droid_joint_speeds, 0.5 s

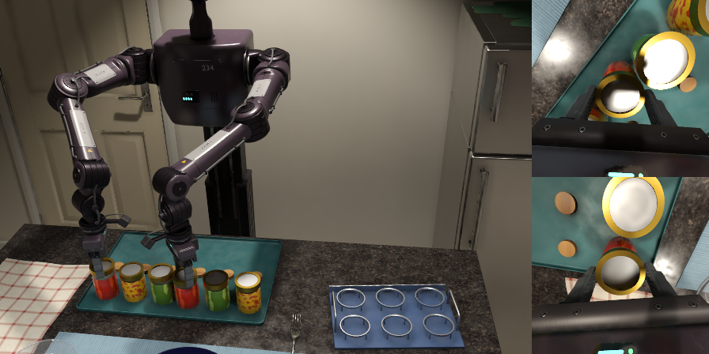R joints 96 20 -129 66 -58 19 -146, 591 -199 106, 0 -1 -100, 96 26 0, 69. L joints 82 -1 -103 39 -75 4 78, 601 41 101, 0 0 -100, -80 -60 0, 69. Torso joints 919. Base. Camera 1780 500 1101, -85 -16 -49, -16 99 -4

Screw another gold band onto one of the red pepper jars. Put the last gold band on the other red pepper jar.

[0.04, 0.00, 0.00, 0.05, -0.03, -0.04, 0.03, 0.45, 0.01, -0.02, -0.02, -0.03, -0.01, 0.02, 0.01, 0.45, -0.004, 0.000, 0.000, 0.000]
